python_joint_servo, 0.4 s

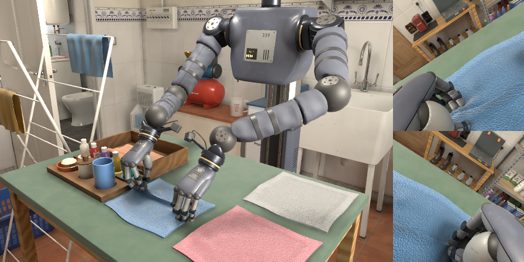R joints 39 11 -43 71 14 -59 43, 659 -68 37, 4 14 -99, 100 -1 4, 0, tips 16 34 123, 21 47 125, 4 50 123, -12 47 121, -28 49 109. L joints 63 26 -92 70 35 -42 71, 659 104 18, 4 -14 -99, -100 1 -4, 23, tips 15 -27 125, 21 -64 126, 4 -66 126, -13 -64 122, -27 -67 110. Torso joints 810. Base. Camera 1237 634 507, -73 -61 -32, -64 77 -1
right.servo_j([0.677, 0.195, -0.752, 1.232, 0.238, -1.028, 0.745])
right.gripper.move(0.000)
right.move_thumb(0.016, 0.034, 0.123)
right.move_index(0.021, 0.047, 0.125)
right.move_middle(0.004, 0.050, 0.123)
right.move_ring(-0.012, 0.047, 0.121)
right.move_little(-0.028, 0.049, 0.109)
left.servo_j([1.097, 0.448, -1.599, 1.220, 0.610, -0.728, 1.241])
left.gripper.move(0.023)
left.move_thumb(0.015, -0.027, 0.125)
left.move_index(0.021, -0.064, 0.126)
left.move_middle(0.004, -0.066, 0.126)
left.move_ring(-0.013, -0.064, 0.122)
left.move_little(-0.027, -0.067, 0.110)
torso.move(0.810)
base.move(0.000, 0.000, 0.000)

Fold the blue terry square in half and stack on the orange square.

right.servo_j([0.679, 0.194, -0.752, 1.228, 0.240, -1.026, 0.743])
right.move_thumb(0.019, 0.067, 0.107)
right.move_index(0.019, 0.028, 0.115)
right.move_middle(0.004, 0.044, 0.120)
right.move_little(-0.027, 0.048, 0.109)
left.servo_j([1.094, 0.444, -1.600, 1.212, 0.610, -0.722, 1.240])
left.gripper.move(0.000)
left.move_thumb(0.015, -0.030, 0.124)
left.move_index(0.021, -0.055, 0.125)
left.move_middle(0.004, -0.057, 0.125)
left.move_ring(-0.013, -0.055, 0.122)
left.move_little(-0.027, -0.058, 0.110)
